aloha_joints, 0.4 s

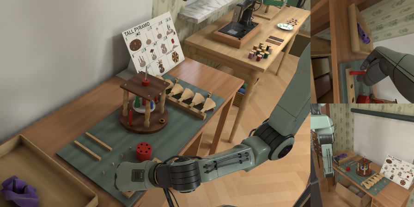R joints -71 4 97 -45 -76 17, 391 402 74, 44 -36 -82, 71 70 7, 8, tips 19 37 149, 21 76 150, 8 52 89, -14 49 80. Torso joints 703. Base. Camera 30 777 821, 48 -62 -62, -75 -66 8
[-1.237, 0.074, 1.699, -0.794, -1.320, 0.289, 0.07, 0.019, 0.037, 0.149, 0.021, 0.076, 0.150, 0.008, 0.052, 0.089, -0.014, 0.049, 0.080, 0.703, 0.000, 0.000, 0.000]

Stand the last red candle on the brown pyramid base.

[-1.233, 0.072, 1.696, -0.794, -1.311, 0.290, 0.00, 0.019, 0.045, 0.149, 0.022, 0.069, 0.150, 0.008, 0.052, 0.089, -0.014, 0.049, 0.080, 0.703, 0.000, 0.000, 0.000]
